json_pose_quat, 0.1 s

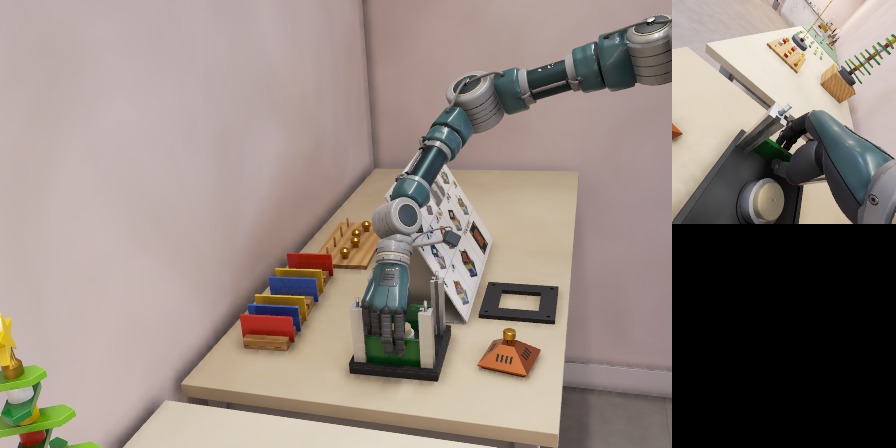R 598 -259 60, 6 4 -100, 73 68 7, 20, tips 15 29 124, 24 64 125, 7 64 125, -10 40 62, -21 39 57. Base. Camera 1202 637 714, -46 -81 -36, -85 52 -9
{"arm": {"position": [0.598, -0.259, 0.060], "rotation": [0.020, 0.396, 0.917, 0.031], "gripper": 0.020, "thumb": [0.015, 0.029, 0.124], "index": [0.024, 0.064, 0.125], "middle": [0.007, 0.064, 0.125], "ring": [-0.010, 0.040, 0.062], "little": [-0.021, 0.039, 0.057]}, "base": [0.000, 0.000, 0.000]}

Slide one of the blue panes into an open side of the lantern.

{"arm": {"ring": [-0.010, 0.040, 0.065], "little": [-0.021, 0.039, 0.059]}}
